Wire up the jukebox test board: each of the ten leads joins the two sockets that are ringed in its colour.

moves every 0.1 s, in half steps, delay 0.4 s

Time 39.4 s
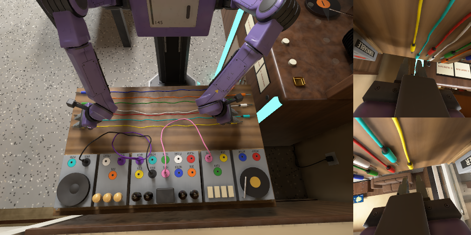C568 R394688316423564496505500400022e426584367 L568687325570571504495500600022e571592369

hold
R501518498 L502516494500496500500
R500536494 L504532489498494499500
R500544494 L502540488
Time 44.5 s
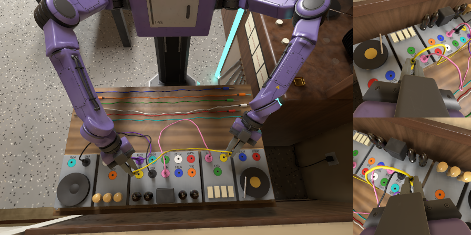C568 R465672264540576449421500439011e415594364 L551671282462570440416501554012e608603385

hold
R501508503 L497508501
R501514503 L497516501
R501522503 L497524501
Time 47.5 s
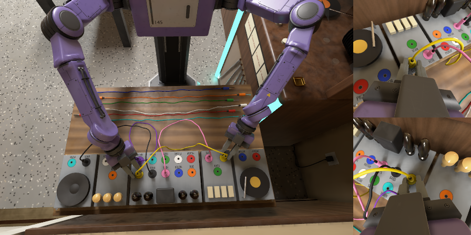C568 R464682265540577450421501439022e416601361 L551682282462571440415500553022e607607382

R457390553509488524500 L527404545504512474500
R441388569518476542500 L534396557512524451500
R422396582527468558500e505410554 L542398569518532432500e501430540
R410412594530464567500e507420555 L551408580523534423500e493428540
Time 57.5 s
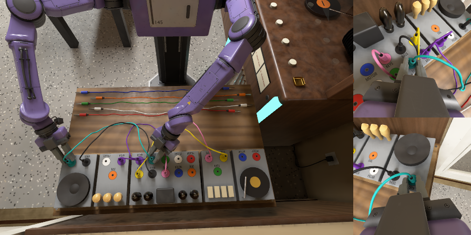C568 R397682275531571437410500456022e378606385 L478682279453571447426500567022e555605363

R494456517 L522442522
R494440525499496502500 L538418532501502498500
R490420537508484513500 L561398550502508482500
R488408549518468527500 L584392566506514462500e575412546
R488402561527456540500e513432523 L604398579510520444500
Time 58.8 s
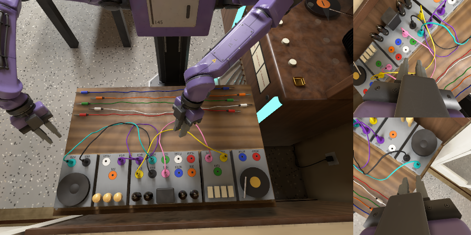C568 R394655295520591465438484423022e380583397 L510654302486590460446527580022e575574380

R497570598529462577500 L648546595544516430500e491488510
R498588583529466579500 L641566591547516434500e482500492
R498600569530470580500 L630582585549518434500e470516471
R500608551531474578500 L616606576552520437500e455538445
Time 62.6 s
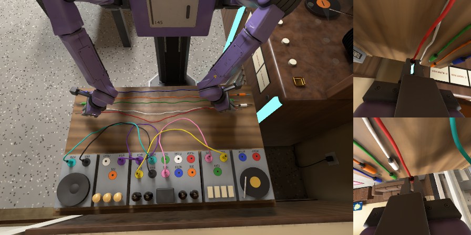C568 R405684329440580496506500400012e419574375 L567684338558581497493509599012e574579377

R686458486505500428500e458520501 L527468475484484528500
R690464485505500428500e465532486 L529474476485486527500
R693468484505500428500e475540475 L530478474485486525500
R694470482506502426500 L531480470485486527500
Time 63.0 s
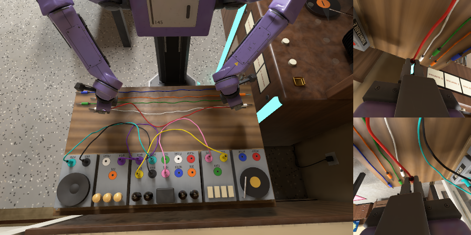C568 R429676328467594498506500400012e411570382 L570677335544590494481516597012e589575387

R692470479506506426500 L532482468484484528500
R690470472501518427500 L531480464484482530500
R686468467499532428500 L531480458483480532500
R678464460496546429500 L530478449480480535500
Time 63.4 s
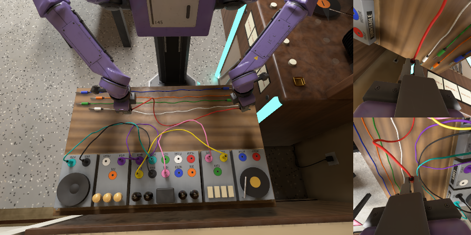C568 R463670324510600501506500400012e407575379 L575673330529595489469520593012e599577394

R666462450493554432500 L528476442476478541500
R644456434489560437500 L526472427472472547500
R620454418486560447500 L523470413469468555500e551562523
R593452404487558462500 L519472399467466563500
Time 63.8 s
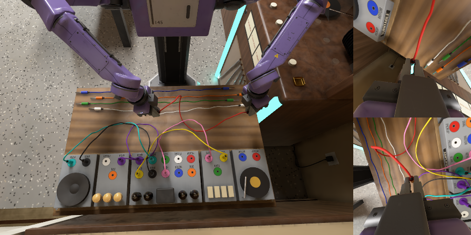C568 R489666320542591497493500400012e409582373 L579670324515597483458522588012e608581400

R569456394490554478500 L517476392463464566500
R548464387495548490500 L514482387460462569500
R536478385497544495500 L514490387461462567500
R524516390498538499500 L513508391467466556500
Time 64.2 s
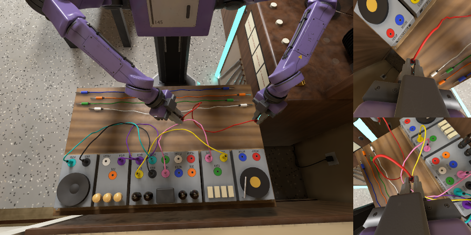C568 R509659308562574474462500408012e417582370 L582666311491595469438519576012e616590403

R516556400498534499500 L511528403475474542500
R509588427 L507542429485484525500
R504598455 L502546456492492512500
R500582481500506500500 L498538480
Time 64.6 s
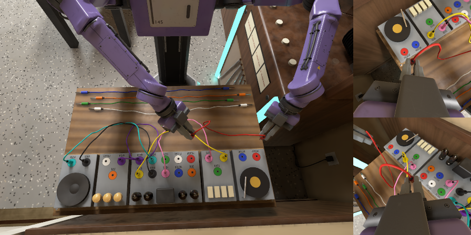C568 R516655290557571458440500420012e432580368 L584664293467578448420506560012e619600401

R497558495 L497524495
R497532501 L497512501
hold
hold
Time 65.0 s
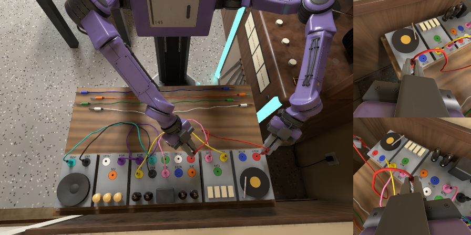C568 R517668281553571453433500426012e440589364 L585671284463571440416500554012e617606396

hold
hold
hold
hold
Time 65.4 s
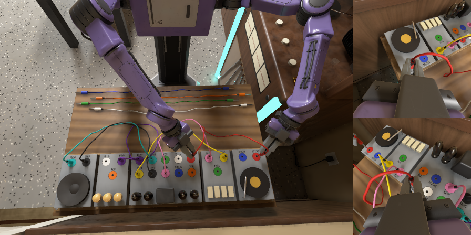C568 R517672281552571453433500426012e441591363 L585672284463571440416501553012e617606396

hold
hold
R501506498 L498506499
R499514496 L498514499
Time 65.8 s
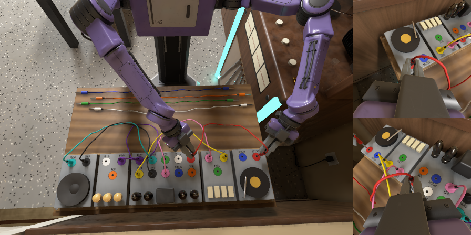C568 R517672281552571453433500426012e441592363 L585672284463571440416501554012e617606396

R499522496 L498522499
R499528496 L500528500
R500538500 L500536500
R500546500 L499546502
R500554500 L499554502
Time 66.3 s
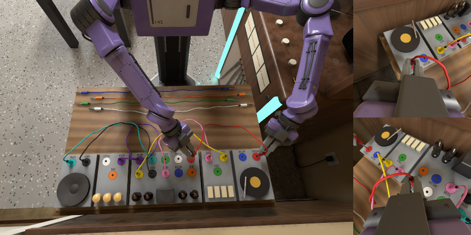C568 R517674280552571453433500426012e441593362 L585675284463571440416501554012e617607395

R500558500 L499560502
R500556500 L500556500
R501552498 L500560500
R501544498 L498552499
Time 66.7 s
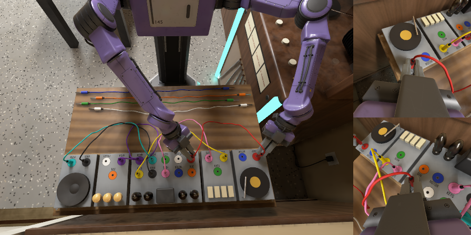C568 R517680281553570452433500426012e442597361 L585679284463570439415501553012e617610394

R501540498 L498540499
R501522498 L498520499509502499500
R501504498 L498502499
R501500498 L498498499
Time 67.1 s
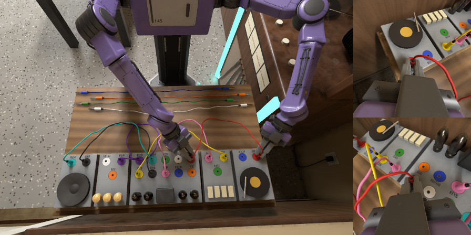C568 R517682281554568450432500426012e442600360 L585682284462568437415502553012e617612393

hold
hold
hold
hold
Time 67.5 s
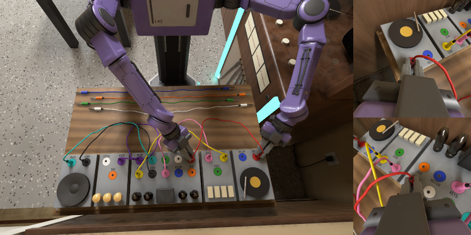C568 R517682281553570452433500426012e442598360 L585683284462570439415500553012e617611393

R501500498500500500510 L499498502502500501510
hold
hold
L500500500
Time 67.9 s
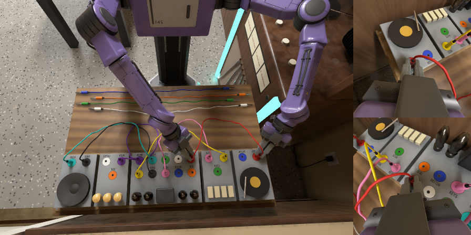C568 R517682281552571453433500426012e442598360 L585683284462570440415500553013e617611393

R497490503 L501494503
R491476508 L501486504
R478452516498500499500 L504468512497500501500
R461426527 L508448521e516482533
R438406541502496507500 L510426533503504492500e517468539
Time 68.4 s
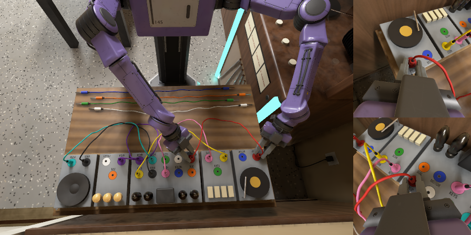C568 R517682280552571453433500426022e442598360 L585682284462571440415500553022e617610393

R410394556509490524500 L510410546513512479500e508448539
R382396569514484540500e427398567 L510402560523520461500e498432531
R360408578520478555500e432406572 L507402574532528449500
R343426585523474564500 L506410590537532440500
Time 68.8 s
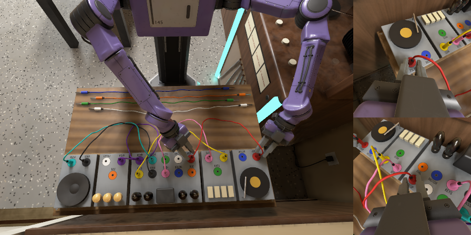C568 R514674283552570452433500426022e437588364 L586677286462570440415500553022e619608398

R331444589525472570500 L503422604538534435500
R324462591526470574500 L501442618539534433500
R318480591528470575500 L496462627542534432500
R315496593528470575500 L494488633542536432500e467432518
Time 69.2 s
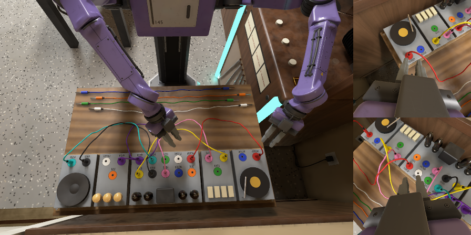C568 R495659294540583462440492420022e426573375 L587662295471583452423509563022e618597403

R315510593527472576500 L490512632542536430500e461436508
R316524591527472576500 L489536627542536430500e454442491
R321538590525472576500 L488558618542536432500e440444470
R326554586526472574500e521488513 L488578606542536432500e426454444
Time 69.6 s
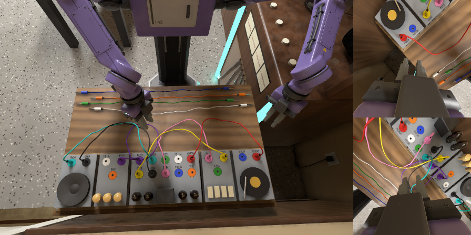C568 R465653310505598480462483409022e421564385 L586653317501597476445520581022e614585407

R332572581526472574500e535500495 L489594591541534434500e410468415
R347592574527472572500e556516466 L489604572540534435500e395488391
R365612565525472571500e581538434 L493612554540534437500e382514372
R394622551520476559500 L494610538533528450500e393536378
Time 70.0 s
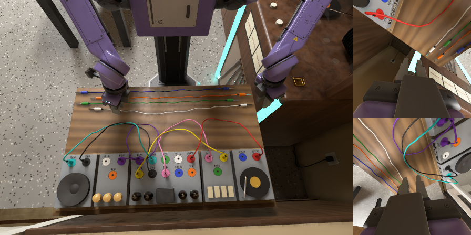C568 R436658325468594491483485403022e422560391 L585661336535593494470517594022e606576404

R427620537515484539500 L494598523521518467500e422546405
R456600523 L496576513
R479572514503496509500 L497552508
R491544508 L499530504500502500500
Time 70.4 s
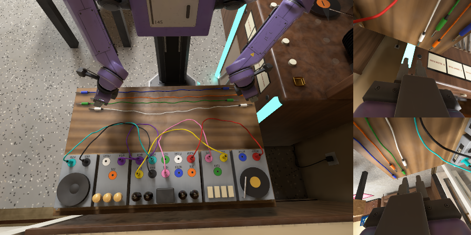C568 R414674336436577496501496400022e431564383 L584678346565576503491504600022e589576386

hold
hold
hold
hold
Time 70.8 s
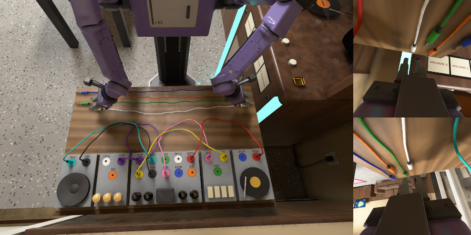C568 R409687339430571497505500400022e437573374 L583687347571571504495500600022e583582378

hold
R501516498501504498500 L499518497500496500500
R501530496501506498500 L499534496501492498500
R501538496 L499542496
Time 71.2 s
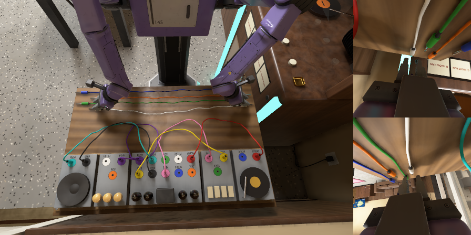C568 R409689339429571496505500400022e438574374 L583688347570571503495500600022e583582378

R501536496500504500500 L499538497
R501526498 L498528499
R500516500 L499516502
L499508502
hold
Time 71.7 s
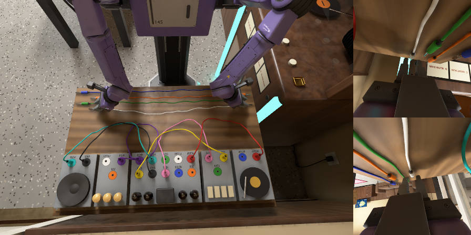C568 R409693338430571498503500400022e438577371 L583693347571571506492500600022e580586374

R500502500
R500502500500500500478 L500502500500500500478
hold
R500502500
